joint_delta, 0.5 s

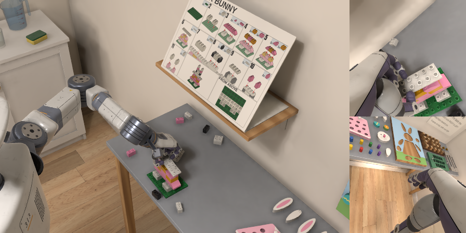R joints 68 62 -42 135 -112 102 -120, 444 -238 1027, 0 0 -100, 100 0 0, 96, tips 15 -12 123, 21 106 124, 4 106 125, -13 107 122, -28 104 102. L joints 58 70 -60 130 45 -94 84, 476 326 902, 0 0 -100, -86 -52 0, 16, tips 17 -25 107, 17 -67 108, 6 -45 63, -10 -43 56, -22 -42 51. Torso joints 623. Base. Camera 449 -612 1944, 4 75 -66, 100 -6 0

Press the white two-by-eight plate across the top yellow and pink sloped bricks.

L482499492489495522497485t500493497i501508497m500500500r500501500l501500500 B500500500
